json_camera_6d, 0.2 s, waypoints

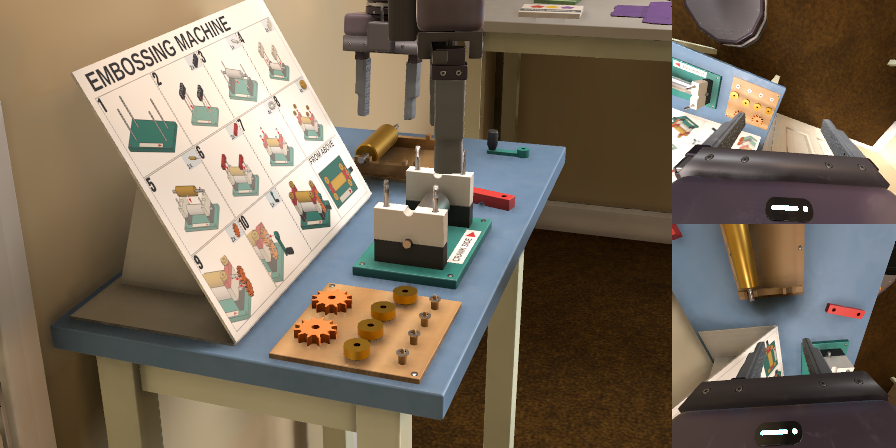R 66 -152 1289, -3 96 26, 94 11 -33, 52. L 88 -73 789, 3 92 39, -6 39 -92, 110. Base. Camera 484, -2 -92 -39
{"right": {"position": [0.066, -0.152, 1.289], "rotation": [0.346, -0.240, 0.907, 0.938, 0.115, -0.327], "gripper": 0.052}, "left": {"position": [0.088, -0.073, 0.789], "rotation": [0.998, -0.001, -0.066, -0.060, 0.392, -0.918], "gripper": 0.110}, "base": [0.000, 0.000, 0.000]}

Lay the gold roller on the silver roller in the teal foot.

{"right": {"position": [0.064, -0.165, 1.339], "rotation": [0.355, -0.293, 0.888, 0.935, 0.115, -0.336], "gripper": 0.052}, "left": {"position": [0.088, -0.073, 0.789], "rotation": [0.998, 0.000, -0.065, -0.060, 0.391, -0.919], "gripper": 0.110}, "base": [0.000, 0.000, 0.000]}
